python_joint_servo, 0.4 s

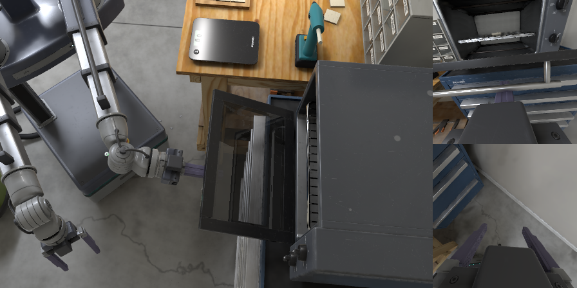R joints 10 72 111 0 -70 0, 705 -285 846, 34 -6 -94, -17 -98 0, 80. L joints -20 116 113 -73 -66 83, 803 115 1006, 68 68 -27, 71 -71 0, 0. Torso joints 581. Camera 1033 -90 1918, -30 26 -92, 64 77 1
right.servo_j([0.175, 0.072, 0.111, 0.002, -1.223, 0.001])
right.gripper.move(0.080)
left.servo_j([-0.352, 0.116, 0.113, -1.276, -1.152, 1.445])
left.gripper.move(0.000)
torso.move(0.581)

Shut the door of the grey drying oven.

left.servo_j([-0.325, 0.120, 0.117, -1.619, -1.110, 1.594])
left.gripper.move(0.001)
